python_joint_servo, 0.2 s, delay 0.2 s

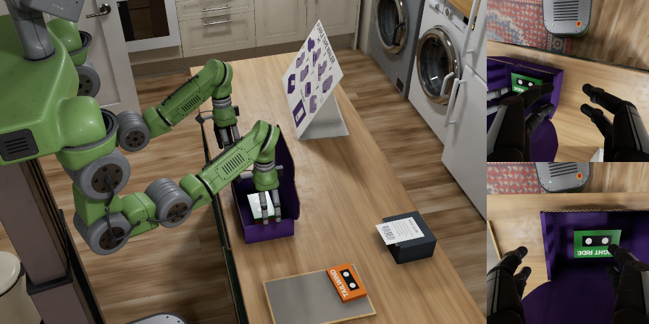R joints -17 -9 75 39 50 -132 -16, 509 -39 983, 1 1 -100, 14 99 1, 124, tips 18 -70 147, 18 70 146, -18 71 147, -18 -70 146. L joints 5 -18 75 60 83 -161 -18, 478 203 1024, 0 -21 -98, -1 98 -21, 43, tips 18 29 147, 18 -29 147, -18 -29 147, -18 29 147. Torso joints 800. Base. Camera 125 -1077 2112, 22 72 -66, 94 -34 -5
right.servo_j([-0.305, -0.160, 1.313, 0.688, 0.866, -2.301, -0.273])
right.gripper.move(0.124)
right.move_thumb(0.018, -0.070, 0.147)
right.move_index(0.018, 0.070, 0.146)
right.move_middle(-0.018, 0.071, 0.147)
right.move_ring(-0.018, -0.070, 0.146)
left.servo_j([0.085, -0.316, 1.316, 1.042, 1.457, -2.806, -0.306])
left.gripper.move(0.043)
left.move_thumb(0.018, 0.029, 0.147)
left.move_index(0.018, -0.029, 0.147)
left.move_middle(-0.018, -0.029, 0.147)
left.move_ring(-0.018, 0.029, 0.147)
torso.move(0.800)
base.move(0.000, 0.000, 0.000)

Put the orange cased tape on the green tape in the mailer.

right.servo_j([-0.079, -0.313, 1.388, 0.786, 0.904, -2.360, -0.459])
right.move_index(0.018, 0.071, 0.147)
right.move_ring(-0.018, -0.070, 0.147)
left.servo_j([0.086, -0.315, 1.314, 1.043, 1.456, -2.806, -0.308])
left.move_middle(-0.018, -0.030, 0.147)
left.move_ring(-0.018, 0.030, 0.147)
